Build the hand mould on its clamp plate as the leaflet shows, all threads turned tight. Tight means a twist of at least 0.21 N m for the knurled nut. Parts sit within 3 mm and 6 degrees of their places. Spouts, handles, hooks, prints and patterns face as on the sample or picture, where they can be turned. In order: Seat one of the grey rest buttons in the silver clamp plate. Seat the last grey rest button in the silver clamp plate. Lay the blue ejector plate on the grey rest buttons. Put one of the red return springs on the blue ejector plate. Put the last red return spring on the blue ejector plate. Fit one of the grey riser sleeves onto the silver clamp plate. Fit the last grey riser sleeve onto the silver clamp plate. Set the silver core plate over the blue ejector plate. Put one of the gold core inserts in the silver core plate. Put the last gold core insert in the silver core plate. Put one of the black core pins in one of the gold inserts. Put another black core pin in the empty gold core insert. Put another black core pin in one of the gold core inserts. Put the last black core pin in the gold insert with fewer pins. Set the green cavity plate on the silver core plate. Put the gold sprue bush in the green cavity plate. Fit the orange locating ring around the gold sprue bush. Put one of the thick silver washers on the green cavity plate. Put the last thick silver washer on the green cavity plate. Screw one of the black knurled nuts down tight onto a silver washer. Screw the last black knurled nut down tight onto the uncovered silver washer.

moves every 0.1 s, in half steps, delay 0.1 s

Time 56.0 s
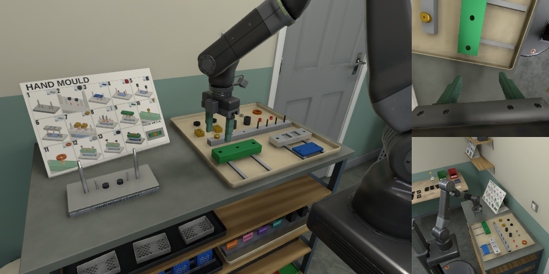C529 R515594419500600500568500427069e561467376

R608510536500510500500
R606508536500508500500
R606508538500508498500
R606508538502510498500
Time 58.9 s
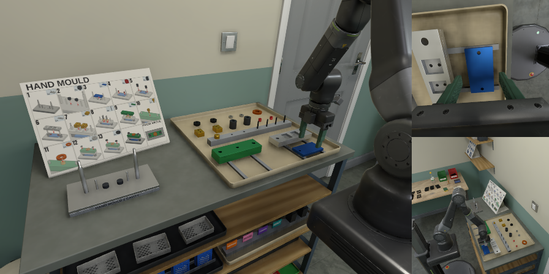C529 R600615449500600500547500412069e593472411

R502516498500502498500
R502530498
R500536498500500500500
R500532498
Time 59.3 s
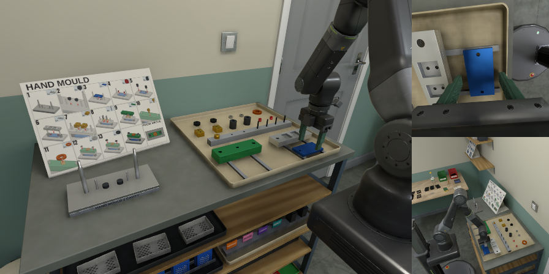C529 R600618449500600500546500411069e592474415

R500520498
hold
hold
hold
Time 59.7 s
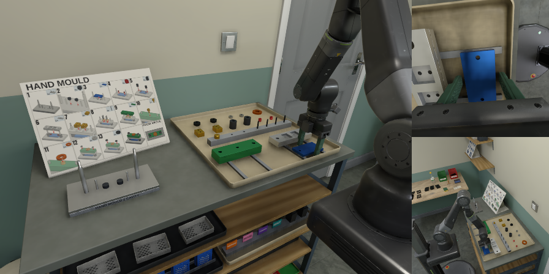C529 R600623449500600500546500411069e591478419

R500500498500500500460
R500500498500500500460
R500498498500500500460
R500498498500500500460
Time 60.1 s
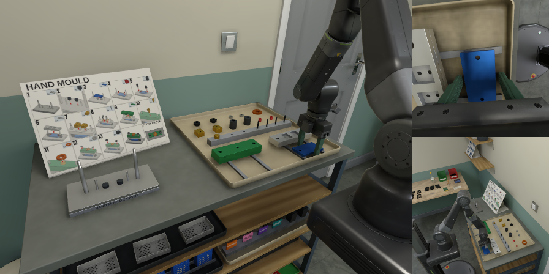C529 R600623449500600500546500411057e591478419

R500498498500500500490
R500498498500500500490
R500498498500500500490
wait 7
R500482498
R498460498
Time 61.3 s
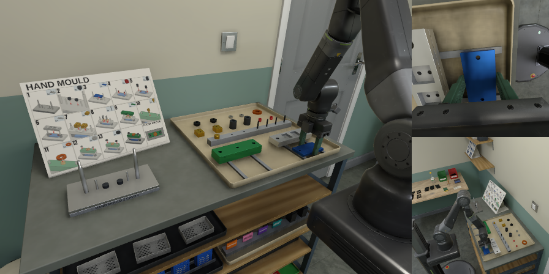C529 R600623449500600499546499411055e591478419

R486432492
R468414486
R440422478
R416444468
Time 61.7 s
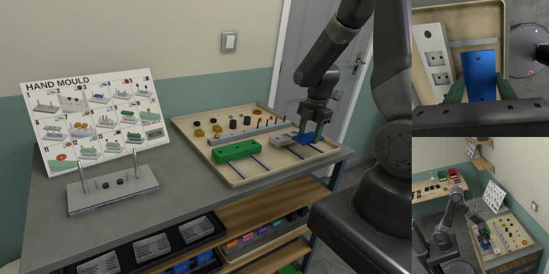C529 R595609448500600500546500411055e592469407

R402466462
R396480460
R394488460
R394488462
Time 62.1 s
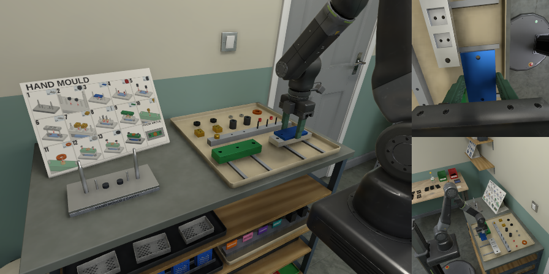C529 R574602440501600500546499411055e585464394

R394486462
R394486460
R394486460
R394488462
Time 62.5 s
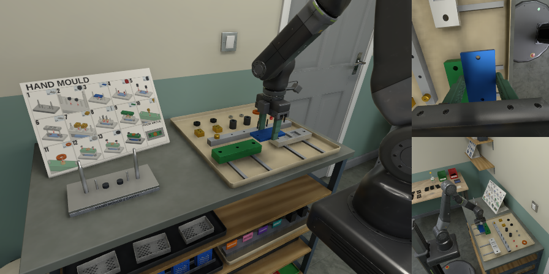C529 R552599432501600500546499411055e576464387

R394488462
R394488462
R394488460
R394488460
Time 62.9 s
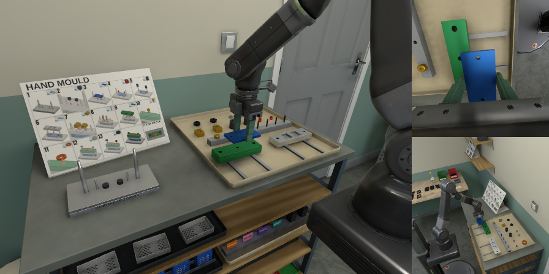C529 R529597424501600500546499411055e568465381

R394486462
R394486462
R396486462
R396486462
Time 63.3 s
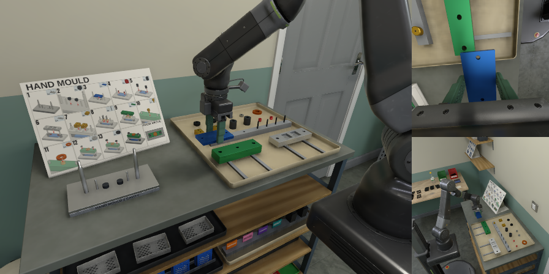C529 R507594416501600500546499411055e558469376

R396486462
R396486462
R398486462
R398486462500498502500
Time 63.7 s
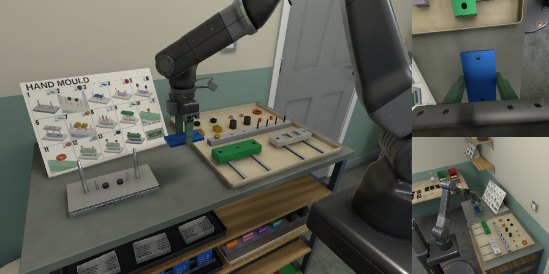C529 R484592408501600500546499411055e548474372

R398486462
R398484462
R398484462
R396486462
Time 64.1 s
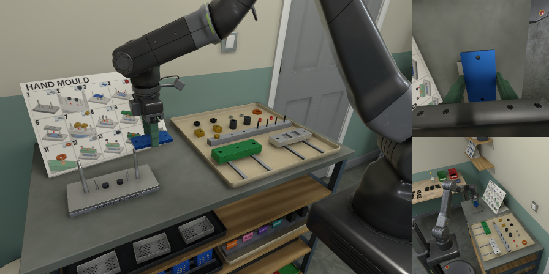C529 R461589400501600500547500412055e536482369

R396486462500500500500
R402494464
R426528472
R454568482
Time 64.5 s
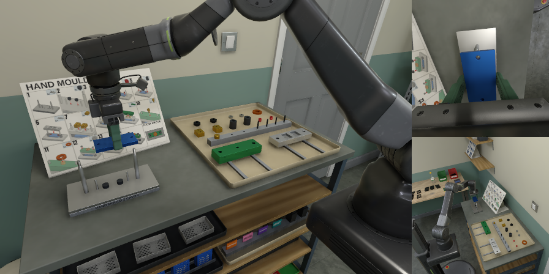C529 R440588392501600500547499412055e524495365

R480594492
R496596496
R504576498
R504548500
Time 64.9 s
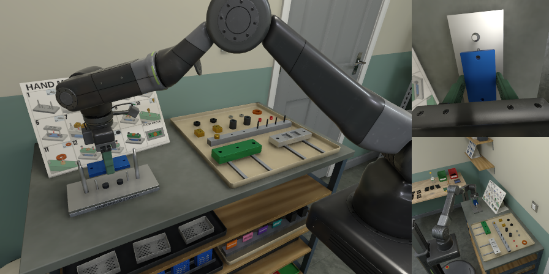C529 R435608390501600500547499412055e515508364

R502522500
hold
hold
hold
hold
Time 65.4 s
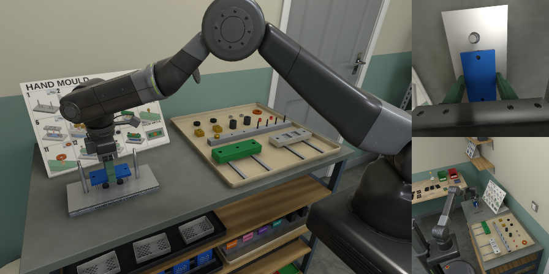C529 R435612390501600500547499412055e513511365

R504496500
R506494500
hold
hold
hold
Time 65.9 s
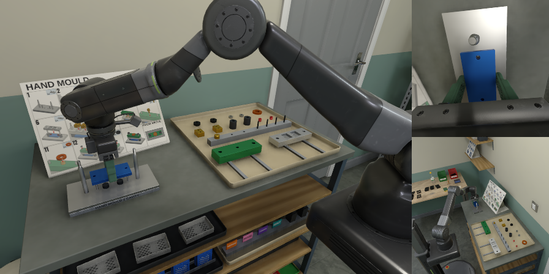C529 R436612390501600500547499412055e514510365

R504506500
R504514500500500502500
R504520500
R502522498
R502522498
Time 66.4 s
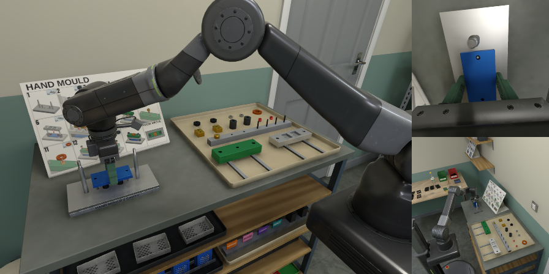C529 R436615391500600500547500412055e513511365

R502516498
R502508500
R504502500500500500510
hold
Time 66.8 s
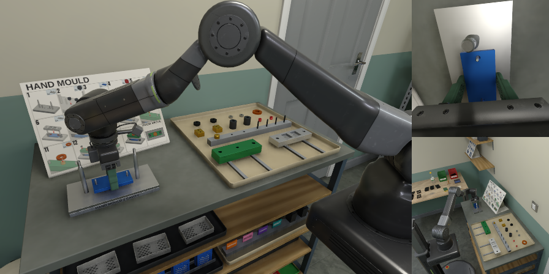C529 R436619390500600500547500412055e512513365

hold
hold
hold
hold
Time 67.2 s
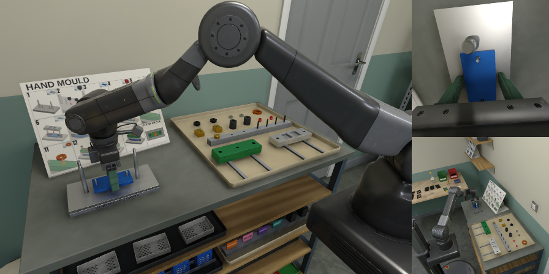C529 R436619391500600500547500412065e512514365

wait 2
R502482498
R502460498
R502428500
R502406500
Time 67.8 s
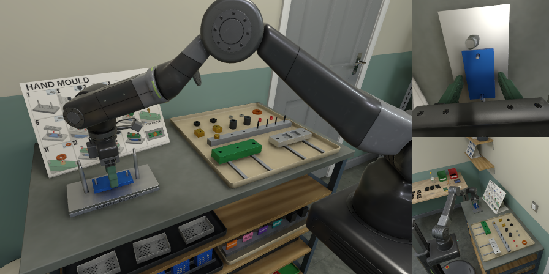C529 R436614390500600500547500412065e513512365

R502390500
R508390502500500500471
R528410522
R548436544500498500500
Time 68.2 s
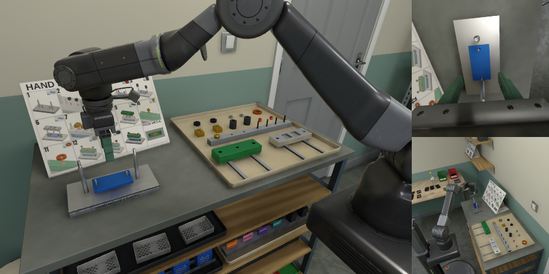C529 R437592391500600500547500412065e519502364

R568470564500496500500
R580496572500496500500
R584508576500496500500
R584510576500496500500
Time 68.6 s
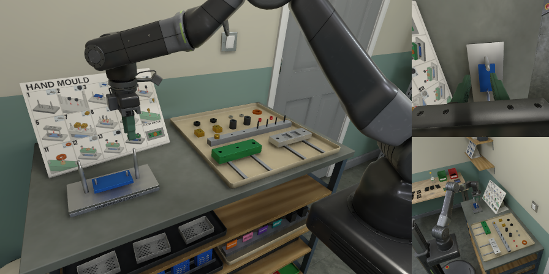C529 R451587405499600500549500413036e528491370

R582508576500494500500
R582508576
R584508576500496498500
R584510576500496498500
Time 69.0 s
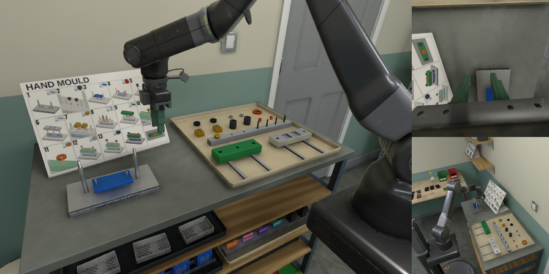C529 R468590421499600499552500415036e536485378

R584510576502496500500
R584508576502494500500
R584508576
R582510576500496500500
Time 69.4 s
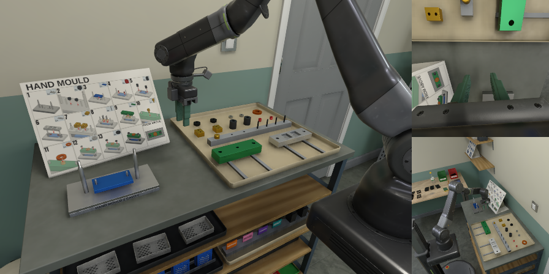C529 R485592438500600499555500417036e543482387

R582508576500496500500
R584508576500496500500
R582508576502496500500
R582510576502494500500
